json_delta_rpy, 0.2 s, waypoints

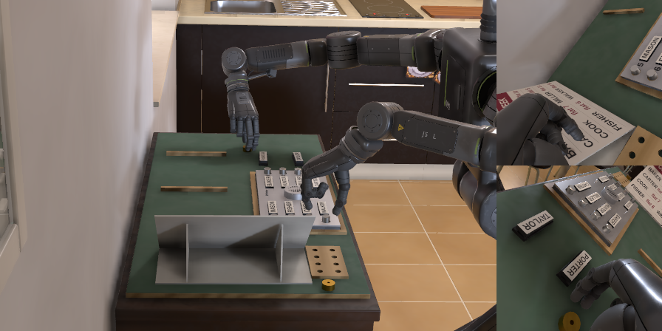R 526 -355 38, 0 0 -100, -23 97 0, 43, tips 15 18 125, 24 76 125, 7 76 126, -10 40 66, -21 39 60. L 403 300 145, 0 0 -100, -91 42 0, 25, tips 15 -19 124, 15 -74 125, 6 -43 74, -10 -40 66, -22 -39 60. Base. Camera 607 1761 804, -4 -93 -37, -100 3 3

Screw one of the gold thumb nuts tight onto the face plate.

{"right": {"position": {"x": 0.1, "y": -1.1, "z": -8.1}, "rotation": {"roll": -0.5, "pitch": -0.5, "yaw": 0.0}, "grip": 0.36, "thumb": {"thumb_x": 0.0, "thumb_y": 5.0, "thumb_z": 0.0}, "index": {"index_x": 0.0, "index_y": -5.0, "index_z": 0.0}, "middle": {"middle_x": 0.0, "middle_y": -6.0, "middle_z": 0.0}, "little": {"little_x": 0.2, "little_y": 0.0, "little_z": 0.1}}, "left": {"position": {"x": 0.1, "y": -0.1, "z": 0.0}, "thumb": {"thumb_x": 0.1, "thumb_y": 0.1, "thumb_z": 0.0}, "index": {"index_x": 0.0, "index_y": -0.1, "index_z": 0.0}, "middle": {"middle_x": -0.2, "middle_y": 0.1, "middle_z": -0.2}, "ring": {"ring_x": -0.1, "ring_y": -0.2, "ring_z": -0.1}, "little": {"little_x": 0.2, "little_y": 0.0, "little_z": 0.1}}, "base": {"forward": 0.1, "left": 0.0, "turn_left": 0.0}}
